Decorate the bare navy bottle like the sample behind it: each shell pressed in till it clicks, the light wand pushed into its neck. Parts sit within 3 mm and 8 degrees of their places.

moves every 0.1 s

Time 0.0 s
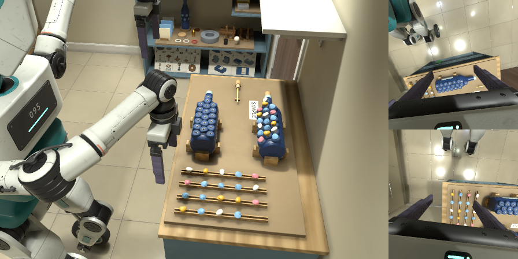C544 R484679404500600500519500598128e431628353 L464652518500600500520500598128e397602546

hold
B500500503
B498500510
B496500519
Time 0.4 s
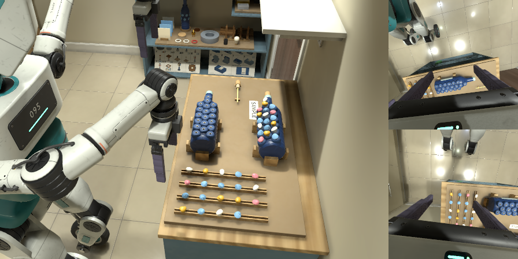C544 R484679407500600500517500598128e432628354 L462652520500600500518500598128e395602547

L499500501 B495500529
L499500501 B494500539
R500500501 B492500547
L499500501 B491499555
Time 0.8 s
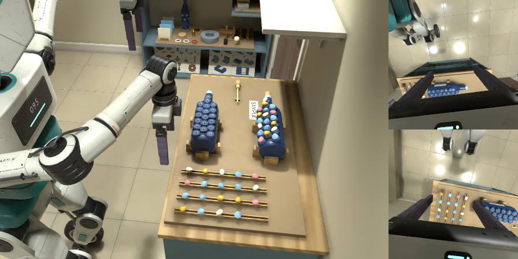C544 R483679424500600500505500600128e437628364 L446652533500600500505500600128e378602551

B490499561
R500500501 B489499567
B488499571
B487499575
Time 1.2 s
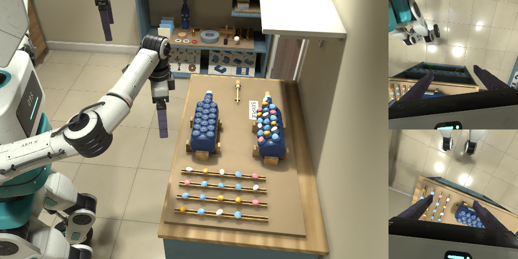C544 R476679451500600500483500599128e444628382 L417652550500600500483500599128e348602553

B487499577
B487499578
L500500500 B487499578
B488499576
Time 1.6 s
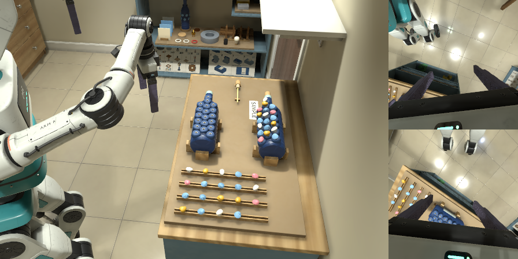C544 R461679480500600500460500592128e447628405 L380652561500600500460500592128e313602547

B488499574
B488500570
B489500565
B490499558
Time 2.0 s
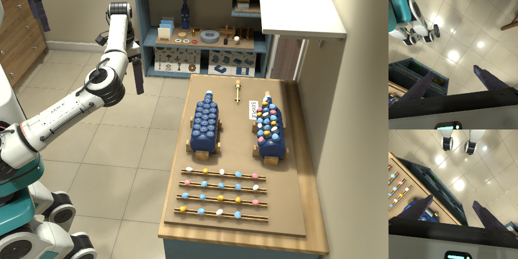C544 R443679501500600500441500581128e445628426 L346652564500600500442500581128e283602535

B492499551
R501500499 B493500543
L501500500 B494500535
B496500526
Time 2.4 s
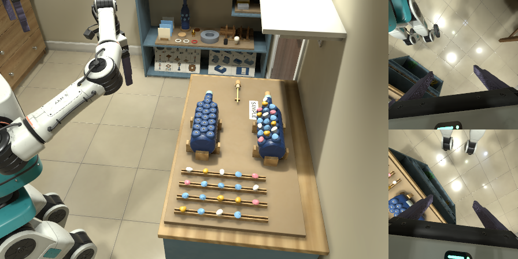C544 R431679511500600500432500573128e442628438 L327652562500600500432500573128e266602524

R501500499 B498500517
R502500499 L502500500 B499500507
B505500506
B517500514
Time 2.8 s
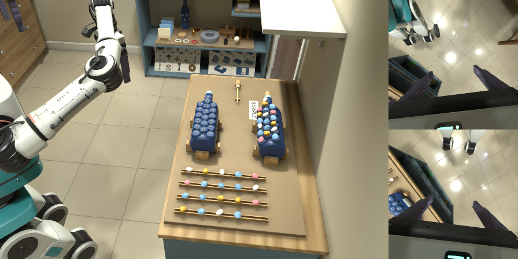C544 R429678514500600500430500571128e442628442 L324652561500600500430500571128e262602522

B530501525
R501502503 B542501535
L500501502 B551502542
B557502548
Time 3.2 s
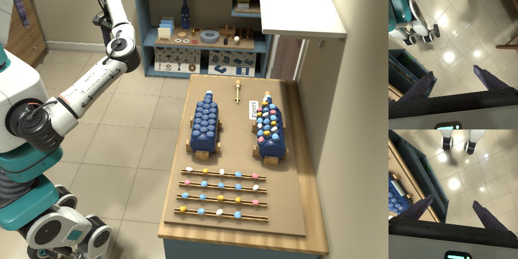C544 R432678540500600500422500562128e451628465 L321652574500600500422500562128e265602526

B560503551
B560503551
L499500500 B558503549
R499500500 B553502545
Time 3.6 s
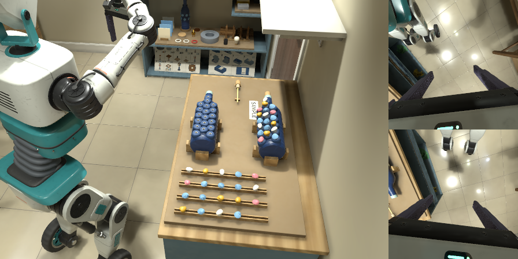C544 R430679569500600500414500551128e461628503 L316652589500600500414500551128e267602534

B545502538
L500500499 B534501529
B522501519
R500499498 B510500509
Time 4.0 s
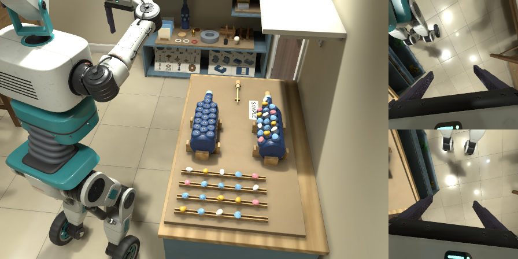C544 R427679590500600499409500542128e463628526 L312652598500600500410500543128e268602539

R501499498 L501499499 B502500498
B501500489
B504500480
B508500472
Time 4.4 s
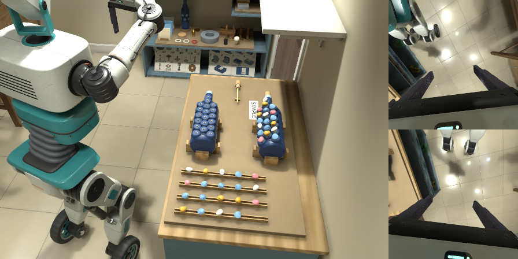C544 R431678589500600500411500545128e466628525 L316652600500600500411500545128e271602543

B510500463
R501500500 L501500500 B511499456
R501500499 B513499449
R501500499 B515499443
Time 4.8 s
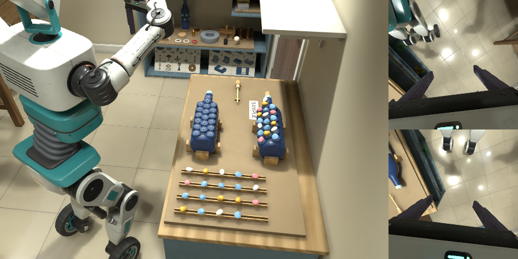C544 R451678583500600500419500558128e474628516 L340652613500600500419500559128e283602560

L501500501 B516499437
B517499432
B518499427
R501500499 B519499424
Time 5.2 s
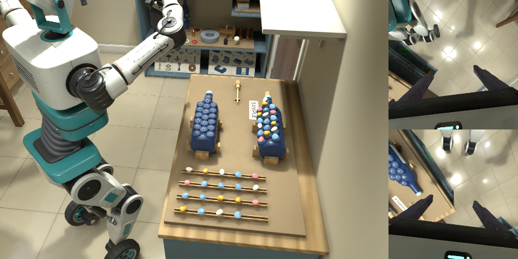C544 R474679572500600500431500573128e485628500 L370652622500600500431500573128e308601583

L501500500 B519499422
B519498421
B520498421
B520499421
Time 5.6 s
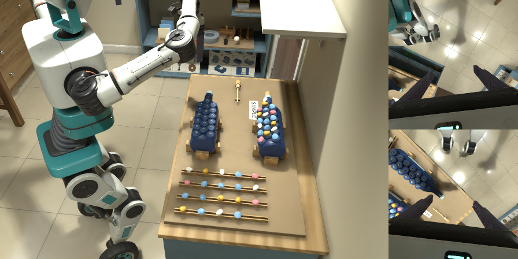C544 R503679548500600500454500589128e493628478 L416652625500600500454500589128e341601603

B519499423
B518499426
B517499429
B517499433
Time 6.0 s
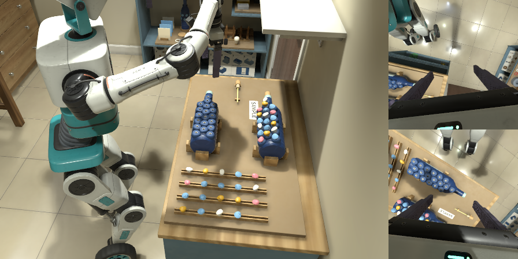C544 R520679524500600500475500597128e495628457 L454652618500600500475500597128e377601614

B516499439
R500500501 B514499445
L499500500 B511499452
B510499459
